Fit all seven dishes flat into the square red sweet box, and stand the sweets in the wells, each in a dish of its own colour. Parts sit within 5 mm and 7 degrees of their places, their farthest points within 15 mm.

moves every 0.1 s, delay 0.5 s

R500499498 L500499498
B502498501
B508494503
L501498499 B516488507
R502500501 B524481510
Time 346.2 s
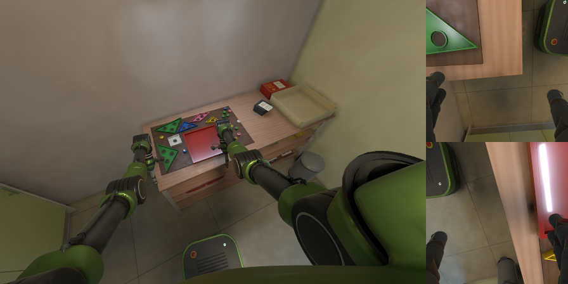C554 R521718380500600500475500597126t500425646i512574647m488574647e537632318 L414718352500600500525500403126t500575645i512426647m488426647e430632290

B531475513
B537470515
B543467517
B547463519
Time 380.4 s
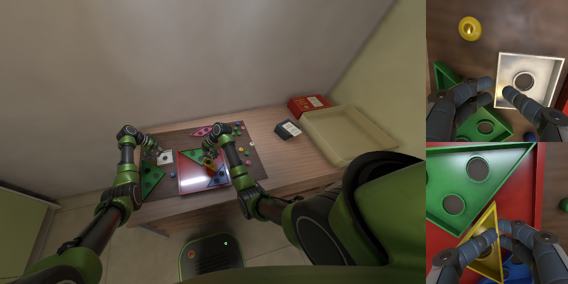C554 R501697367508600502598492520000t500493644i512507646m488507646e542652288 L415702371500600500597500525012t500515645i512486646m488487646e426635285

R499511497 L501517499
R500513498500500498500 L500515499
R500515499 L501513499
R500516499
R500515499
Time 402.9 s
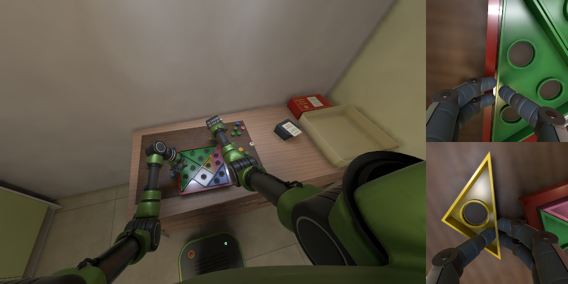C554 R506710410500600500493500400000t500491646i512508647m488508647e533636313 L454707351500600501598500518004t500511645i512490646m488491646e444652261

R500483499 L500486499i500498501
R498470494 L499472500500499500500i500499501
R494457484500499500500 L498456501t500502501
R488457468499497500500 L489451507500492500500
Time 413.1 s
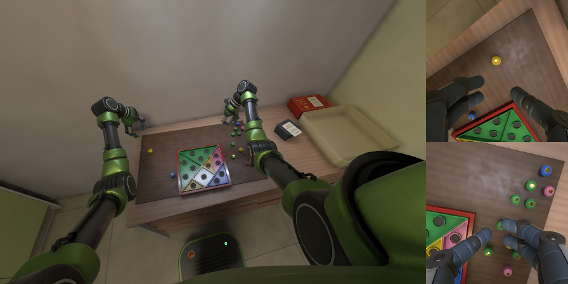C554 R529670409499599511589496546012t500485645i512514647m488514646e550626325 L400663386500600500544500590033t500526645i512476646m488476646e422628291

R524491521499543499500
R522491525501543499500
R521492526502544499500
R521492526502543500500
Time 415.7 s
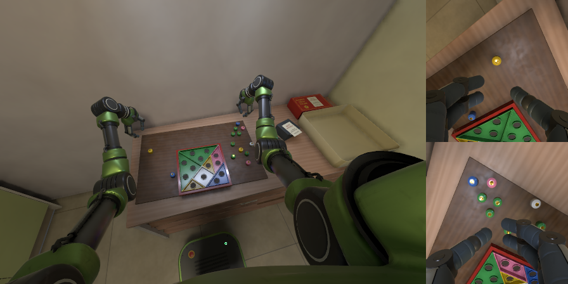C554 R550663424500600500572500430012t500485645i512514647m488514646e558625327 L400663386500600500544500590033t500526645i512476646m488476646e422629291

R500533499e499528501 L500534499e500528501
R500531499e499528501 L500531499e500528502
R500528499e499528502 L500529498e500527502
R500527498e499527502 L500528498e500527502
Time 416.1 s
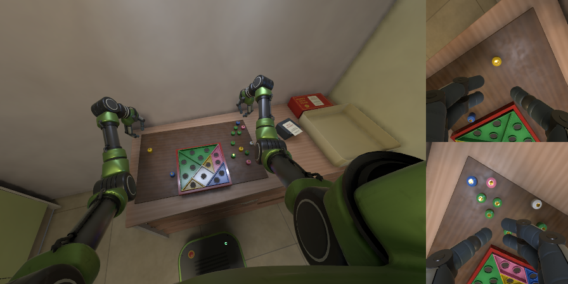C554 R550663424500600500572500430012t500485645i512514647m488514646e558625327 L400663386500600500544500590033t500526645i512476646m488476646e422629291

R500527499e499526502 L500528499e500526502
R500527499e499526502 L500527499e500526502
R500527499e499526502 L500527499e499526503
R500527499e499527502 L500527499e500526503
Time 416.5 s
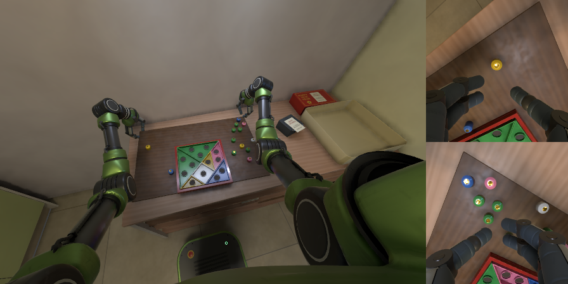C554 R550664424500600500572500430012t500485645i512514647m488514646e558625326 L400664386500600500544500590033t500526645i512476646m488476646e422629291

R500528498e499527501 L500528499e500527502
R499527498e499527501 L500527499e500526502
R499526498e499526502 L500526499e500526502
R500523499e499525502 L500523498e499525503
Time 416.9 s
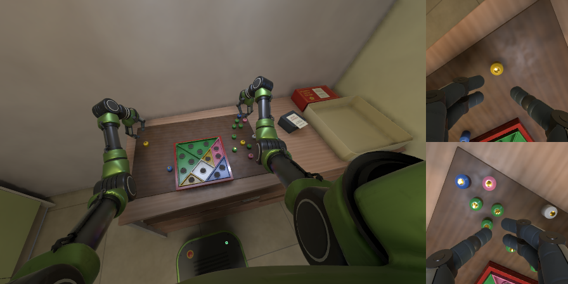C554 R550664424500600500572500430012t500485645i512514647m488514646e558625326 L400665386500600500544500590033t500526645i512476646m488476646e422629291

R500517499e499521503 L500517498e499521503
hold
hold
hold
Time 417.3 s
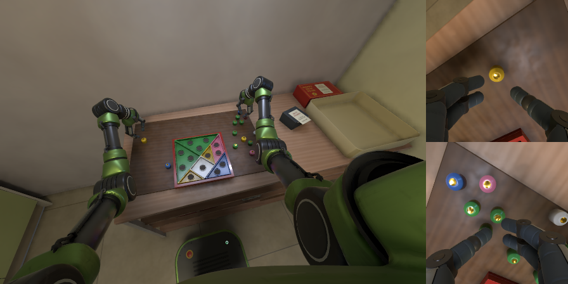C554 R550664424500600500572500430012t500485645i512514647m488514646e558626326 L400664386500600500544500590033t500526645i512476646m488476646e422630291

hold
R500501499500499500500t500495500i500505500m500505500
R500503499500498500500t500489500i500510500m500510500
R500503499500497500500t500490500i500510500
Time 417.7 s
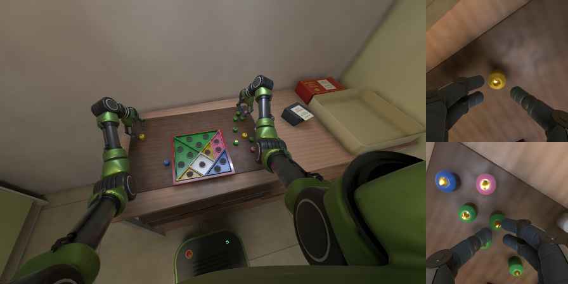C554 R550662424500600500572500430012t500485645i512514647m488514646e558625327 L400663386500600500544500590033t500526645i512476646m488476646e422629291

R500503499501496500500t500494500 L500500499
R500503498501496500500m500503500
R500503498501496500500
R500504498500496500500
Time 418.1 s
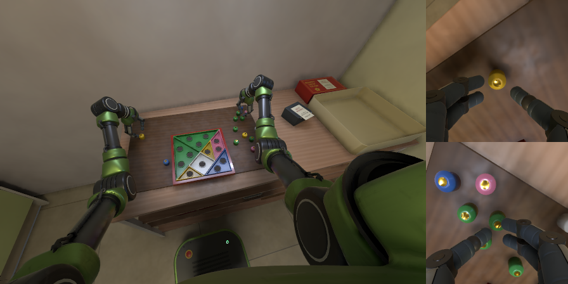C554 R550662424500600500572500431013t500484645i512515647m488515646e558624327 L400663386500600500544500590033t500526645i512476646m488476646e422629291

R500504499500496499500
R500508499500496499500
R500512499500497500500
R500515498500498500500
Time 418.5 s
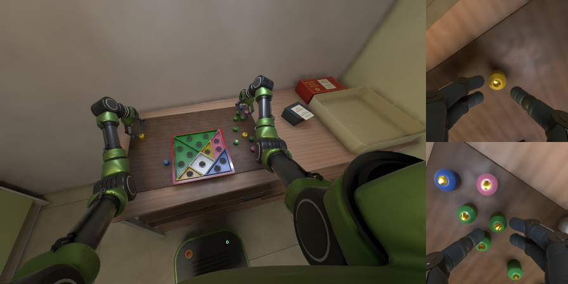C554 R550664424500600500575500433032t500475645i512524647m488524647e558624327 L400663386500600500544500590033t500526645i512476646m488476646e422629291

R500515498
R500511498
hold
hold
